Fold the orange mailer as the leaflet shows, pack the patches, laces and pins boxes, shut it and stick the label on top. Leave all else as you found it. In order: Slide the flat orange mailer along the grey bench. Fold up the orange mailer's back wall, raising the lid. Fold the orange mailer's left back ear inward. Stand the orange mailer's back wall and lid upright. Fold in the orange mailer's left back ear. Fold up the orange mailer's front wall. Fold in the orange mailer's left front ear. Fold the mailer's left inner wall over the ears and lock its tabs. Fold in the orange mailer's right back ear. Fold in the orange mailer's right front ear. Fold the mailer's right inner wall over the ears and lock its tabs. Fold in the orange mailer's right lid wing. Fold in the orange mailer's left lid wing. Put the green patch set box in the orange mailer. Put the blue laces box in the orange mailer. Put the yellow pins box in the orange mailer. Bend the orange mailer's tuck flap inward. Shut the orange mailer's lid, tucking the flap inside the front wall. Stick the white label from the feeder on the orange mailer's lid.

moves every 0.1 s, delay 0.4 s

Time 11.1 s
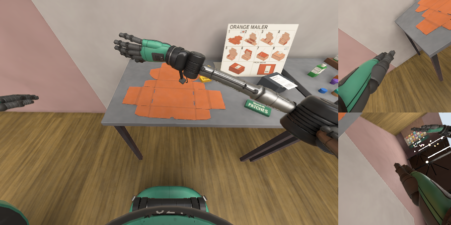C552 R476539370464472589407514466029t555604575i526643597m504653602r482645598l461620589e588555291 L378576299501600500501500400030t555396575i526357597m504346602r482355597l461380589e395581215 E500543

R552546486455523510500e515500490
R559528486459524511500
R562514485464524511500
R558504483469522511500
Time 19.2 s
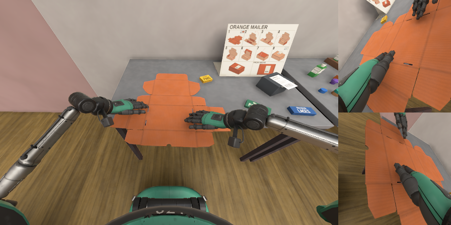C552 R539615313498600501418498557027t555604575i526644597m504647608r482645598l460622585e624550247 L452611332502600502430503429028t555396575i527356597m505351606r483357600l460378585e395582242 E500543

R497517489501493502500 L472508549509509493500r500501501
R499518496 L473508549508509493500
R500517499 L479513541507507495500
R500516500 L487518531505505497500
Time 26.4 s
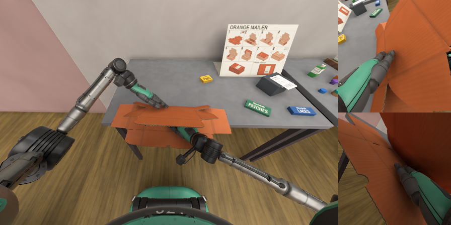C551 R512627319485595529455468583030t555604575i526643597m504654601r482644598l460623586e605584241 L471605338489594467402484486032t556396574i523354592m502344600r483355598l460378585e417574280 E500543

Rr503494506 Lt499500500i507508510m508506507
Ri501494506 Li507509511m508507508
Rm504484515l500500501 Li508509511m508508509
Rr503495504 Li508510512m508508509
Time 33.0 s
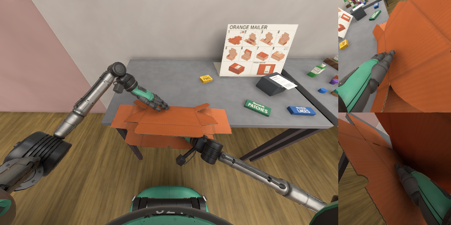C551 R512627319485595529455468583029t555604575i527643597m504653602r482645597l460623585e604584241 L472607337491596475402488486031t556396574i526356596m506344598r483355598l460378585e415576278 E500543

Rr499500500 Lm500501502
Rr500499501
Rm504477519 Li510525520
Rr500499501
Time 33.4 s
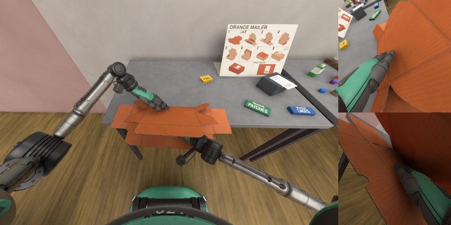C551 R512627318485595529455468583029t555604575i527643597m504654602r482645597l460623585e604584241 L472607338491596475402488486031t556396574i526356596m505346601r483355598l460378585e415576278 E500543

Li511525520
Ri500495505 Li511524519
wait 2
Li511525519
hold
Lm499501501
Rr500499500 Li512525519
Ri500496505m504477519
Rr500499501 Lm500502502
Rr500498502
Ri500496504 Li511526519
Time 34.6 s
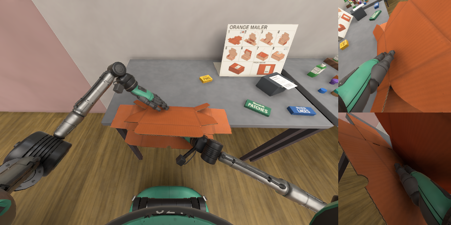C551 R512627318485595529455468583029t555604575i527643597m504653602r482645597l460623585e604584241 L473607338491596475402488486030t556396574i526356596m504346601r483355598l460378585e415576278 E500543

hold
Rr500498503
Li512525519
Li512526519
Rr500499501
Li512525519
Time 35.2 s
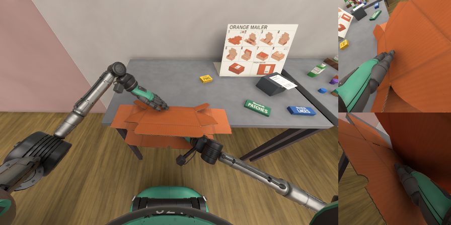C551 R512627318485595529455467583029t555604575i527643597m504654602r482644597l460623585e604584241 L473607338492596475402488486030t556396574i526357597m504347602r483355598l460378585e415576278 E500543

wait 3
Rm504477520
Li511526520m501502501
hold
Rm504477519 Lm501502502
Rm504478519 Lm500500501
Rm504477519r500499502
Lm500501502
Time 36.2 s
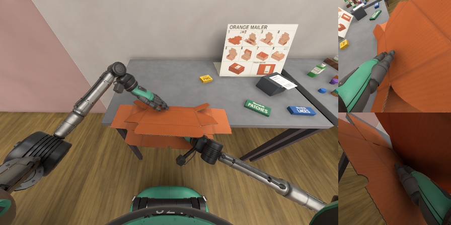C551 R512627318485595529455467583030t555604575i527643597m504654602r482645597l460623585e604584241 L473607338491596475402488486030t556396574i527356596m504347602r483355598l460378585e415576278 E500543

hold
Rm504476519r500497504
Rr500496504
Rr500499501
Lm501501501
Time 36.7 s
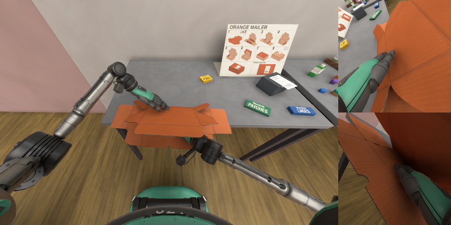C551 R512627318485595529455467583029t555604575i527643597m504654602r482645598l460623585e604584241 L473607338491596475402488486030t556396574i527356596m504347602r483355598l460378585e415576278 E500543

R502515494r500500499 L498516490 B502500500
R502515491 L498516486 B506500500
R502515488i500498503r500500499 L498516484 B509500500
R501516489m503478518r500500498 L499516485 B511500500
R501516490r500500497 L499516485m500501500 B509500500
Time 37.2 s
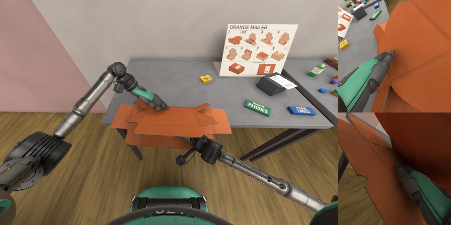C551 R512627319485594529455467583029t555604575i527643597m504653602r482644599l460623585e604584241 L473607338491596475402488486030t556396574i527356596m504347602r483355598l460378585e415576278 E500543

R502515493i500498502 Li508525519m499501500 B506500500
Ri500499501r500500497 L498516491
Ri500498502 Li507525519m499500500
Ri500499501m502478518r500501501 Li507525519m500499500
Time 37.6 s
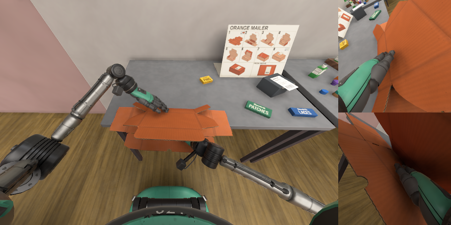C551 R512627315485594529455467583029t555604575i527643598m505652603r483644599l460623585e605584239 L472607334491596475402487486029t556396574i529357597m505347602r483355598l460378585e413577276 E500543

Rm502479518r500501501 Li507525519
Rr500500502 Li507525519
Ri499498502 Li506525519
hold
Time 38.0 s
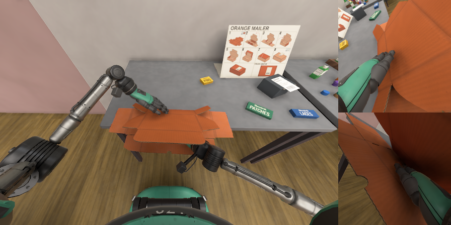C551 R512627313485594529455467583029t555604575i527643597m505653602r483644596l460623585e606584238 L472607333491596475402488486029t556396574i529357597m504348602r483355598l460378585e412577275 E500543

Ri499497503m502478519r500501499
hold
Rr500499500 Li506524519
R500501502500500500500r500498502 L500501502500500500500
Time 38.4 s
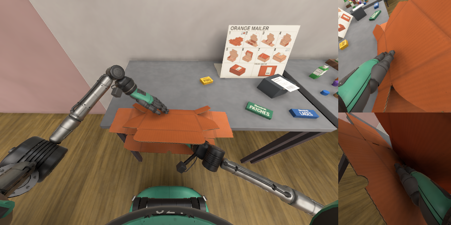C551 R512627313485594529455467583030t555604575i527644596m505654601r483646597l460623585e605584238 L472607333491596475402488486030t556396574i528357597m504347602r483355598l460378585e412578275 E500543

Rr500499501 L500504502
R500503501i500500501m500481516 L499509501i504522516
Ri500502498m498482514 L498511499i503516510
Rm498484512 L498512498i502514510
Rm498486511 L498513498i501513509
